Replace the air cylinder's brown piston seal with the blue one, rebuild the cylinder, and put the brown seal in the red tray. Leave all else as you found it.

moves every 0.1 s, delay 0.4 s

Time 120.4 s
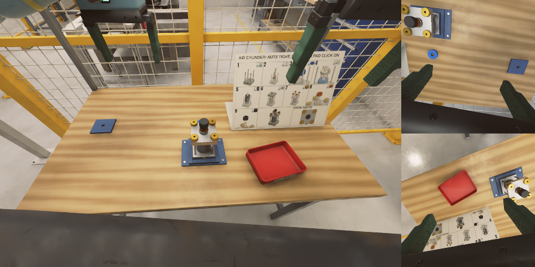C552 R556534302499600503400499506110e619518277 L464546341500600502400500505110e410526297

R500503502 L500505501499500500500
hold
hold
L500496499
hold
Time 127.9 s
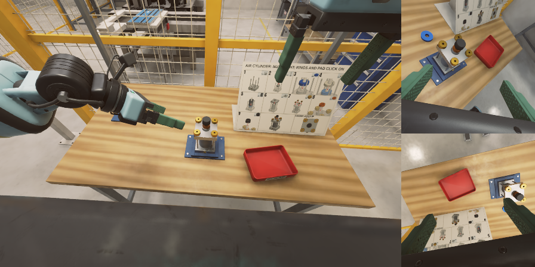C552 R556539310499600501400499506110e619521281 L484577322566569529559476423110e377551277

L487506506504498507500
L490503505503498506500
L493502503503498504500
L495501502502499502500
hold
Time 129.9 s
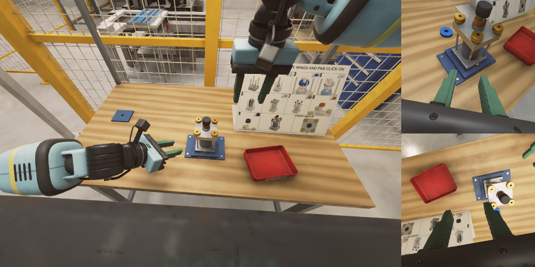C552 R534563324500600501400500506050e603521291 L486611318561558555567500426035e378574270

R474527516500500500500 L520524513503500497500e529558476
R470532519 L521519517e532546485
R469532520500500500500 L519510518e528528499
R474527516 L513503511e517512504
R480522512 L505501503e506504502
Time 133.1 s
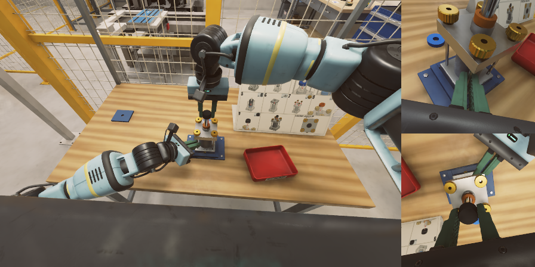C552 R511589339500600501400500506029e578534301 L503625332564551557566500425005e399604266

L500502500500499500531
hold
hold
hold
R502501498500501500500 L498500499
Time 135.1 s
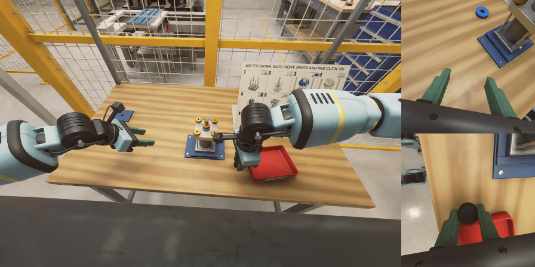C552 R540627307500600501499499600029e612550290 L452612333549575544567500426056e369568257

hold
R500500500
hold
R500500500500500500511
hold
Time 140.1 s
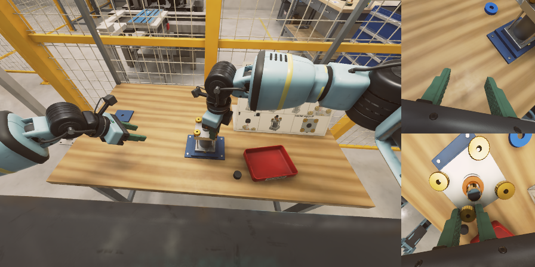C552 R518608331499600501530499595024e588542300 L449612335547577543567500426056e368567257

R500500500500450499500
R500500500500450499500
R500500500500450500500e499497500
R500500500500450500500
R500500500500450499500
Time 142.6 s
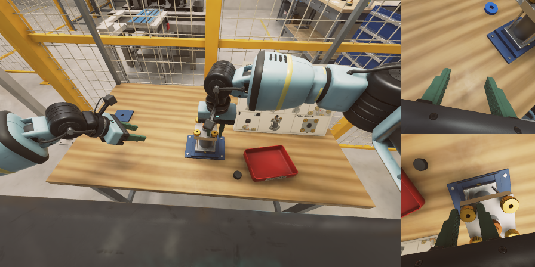C552 R518607331500600501405500530029e588543300 L449611334547577543567500426056e368566256

R500500500500555500500
R500500500500555500500
R500500500501554500500
R500500500501554500500
R500500500500555500500e500496499
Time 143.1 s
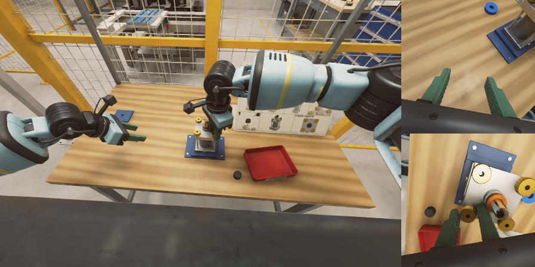C552 R518607331500600500478500598029e588542300 L449611334547577543567500426056e368566256

R500500500500555501500
R500500500500555500500
R501501500500555500500
R500500500500554500500
R500500500500554500500
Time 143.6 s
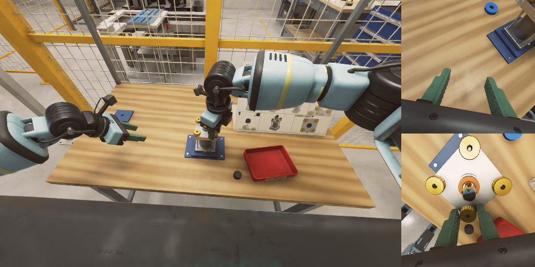C552 R518607331500600501574500567029e588542300 L449612335547577543567500426056e368566257

R500500500500555500500
R500500500500555500500e499495500
R500500500500554500500
R500499500500554500500
R500500500500551500487
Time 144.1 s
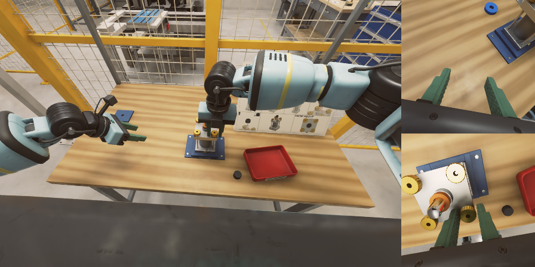C552 R518608331500600501595501470029e588542300 L449612335547577543567500426056e368567257

R500500500500531500500
R500500500500505500500
R500500500500477500500
R500500500500455500500
R499500500500446500490
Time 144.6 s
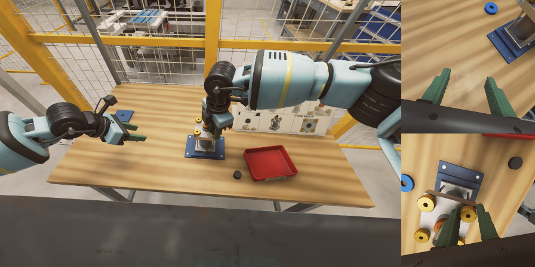C552 R518608331500600501529501404024e588540300 L449612335547577543567500426056e368567257

R499500500500446500500
R500500500500446500500e500499500
R500500500500445500500
R500500500500445500500
R500500500500445500500
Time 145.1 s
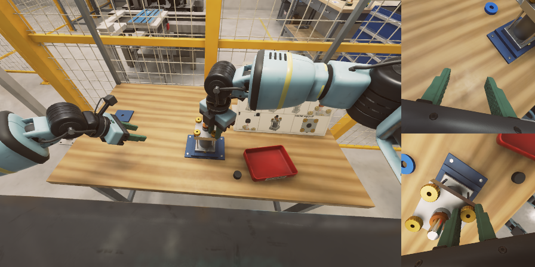C552 R518608331500600501580501441023e588542300 L449612335547577543567500426056e368567257

R500500499500445499500
R500500499500445499500
R500500500500445500500
R500500500500446500500e500499500
R500500500500446500500
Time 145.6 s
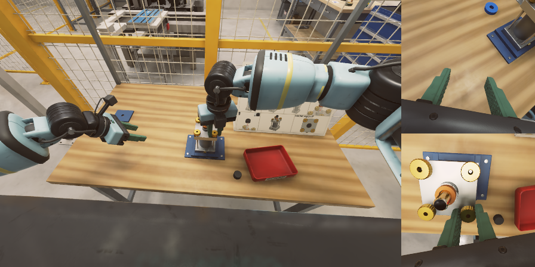C552 R518607331499600501592500540023e588542300 L449612335547577543567500426056e368567257

R500500500500445500500
R500500500500445500500
R500500500500445500500
R500500500500445500500
R500500500500446500500
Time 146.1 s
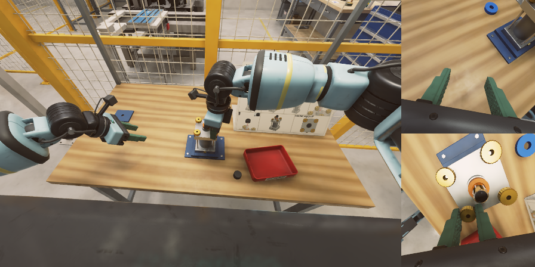C552 R518607331500600501512499599023e588543300 L449612335547577543567500426056e368567257

R500500500500446500500e499498501
R500500500500445500500
R500500500500445499500
R500500500500445499500
R500500500500445500500
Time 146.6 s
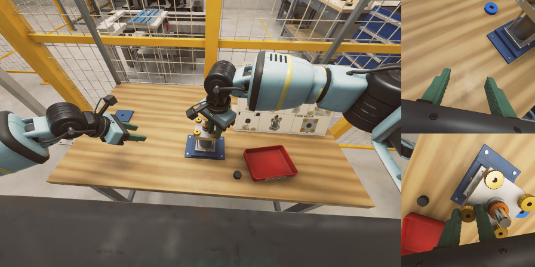C552 R518607331500600501420499560023e588543300 L449612335547577543567500426056e368567257

R500500500500445500500
R500500500500445500500e499498500
R500500500500449500500
R500500500500469500500
R500500500500489500500
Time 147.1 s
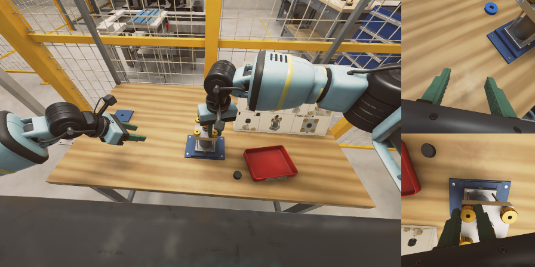C552 R518607331500600501408500460023e588544300 L449611334547577543567500426056e368566256

hold
hold
R500500500500524500510
R500500500500547500506
R500500500500554500500
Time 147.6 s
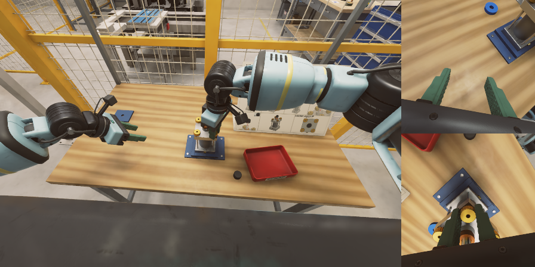C552 R518607331500600501447501415023e588544300 L449612335547577543567500426056e368567257

R499500500500555500500
R499500500500555500500e499497500
R500500500500554500500
R501500500500554500500
R501501500500555500500
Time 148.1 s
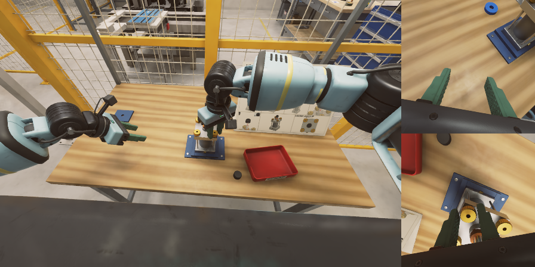C552 R518607331500600501406500466029e588544300 L449612335547577543567500426056e368567257

R500500500500555500500
R500500500500555500500
R500500500500555500500e500496500
R500500500500555500500
R499499500501554500500
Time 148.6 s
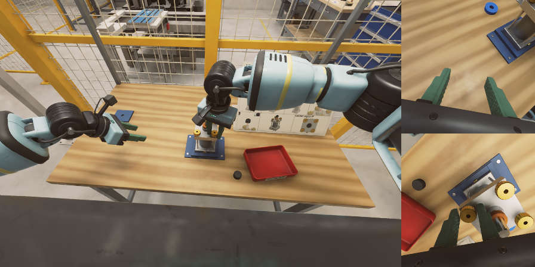C552 R518607331500600501424500565029e588543300 L449612335547577543567500426056e368567257

R500500500501554500500
R500500500500555500500
R500500500500555501500
R500500500500555500500
R500500500500555500500e499496500
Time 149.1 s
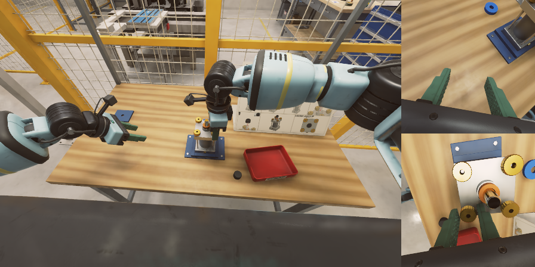C552 R518607331500600501518499598029e588542300 L449612334547577543567500426056e368567257

R500500500500554500500
R500500500500554500500
R500501500500555500500
R500500500500555500500
R500500500500554500500
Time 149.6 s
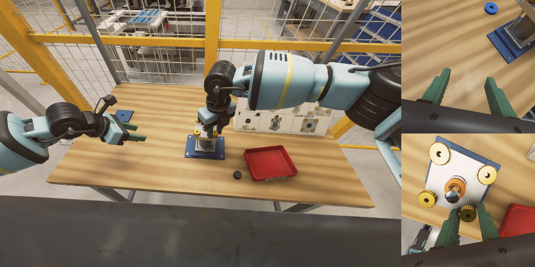C552 R518607331500600501594500533029e588541300 L449612335547577543567500426056e368566257

R500500500500554500500e499495500
R500500500500555500500
R500499500500551500487
R500500500500530500500
R500500500500505500500
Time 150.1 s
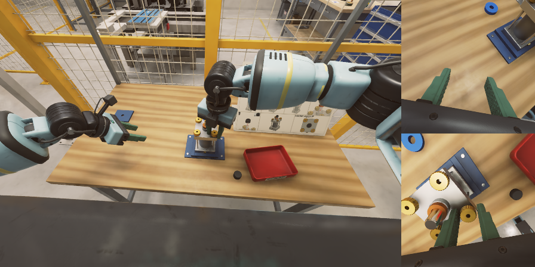C552 R518607331500600501576501436029e588541300 L449612335547577543567500426056e368567257

R500500500500477500500
R500500500500456500500
R500500500500447500500
R500500500500445500490
R500500500500445500500
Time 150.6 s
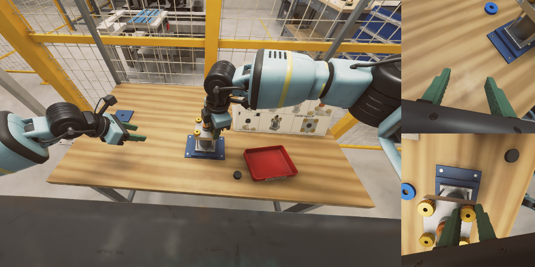C552 R518607331500600501535501406023e588540300 L449612335547577543567500426056e368567257

R500500500500445500500e500499500
R500500500500446500500
R500500500500446500500
R500500500500445500500
R500500500500445500500
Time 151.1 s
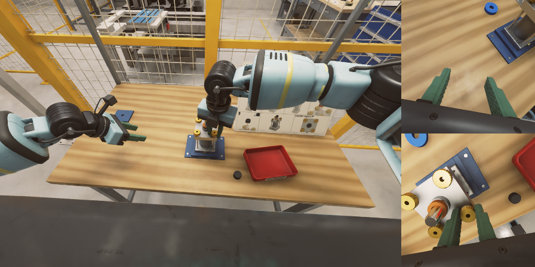C552 R518607331499600501598501480023e588541300 L449612335547577543567500426056e368567257

R500500500500445500500
R500500500500445500500
R500500500500445500500e499498500
R499500500500446500500
R499500500500446500500
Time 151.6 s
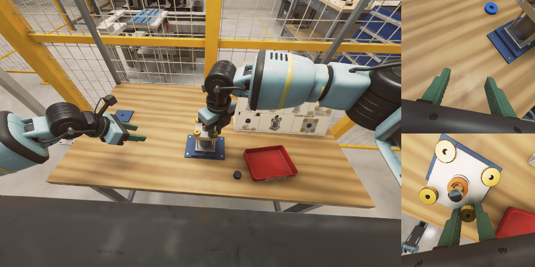C552 R518607331499600501566500575023e588543300 L449612335547577543567500426056e368567257

R500500500500445500500
R500500500500445500500
R500500500500445500500
R500500500500446500500
R500500500500446500500e500498500
